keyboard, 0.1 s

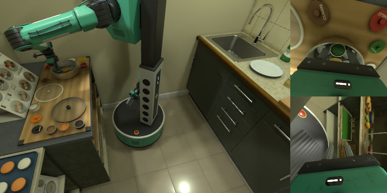R -138 1094 983, -55 55 -63, -47 -83 -31, 34. L -700 741 1024, -1 100 -1, -25 0 97, 59. Base. Camera 1613, 1 71 70, 100 -2 0

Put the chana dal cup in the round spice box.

L> r22 s1
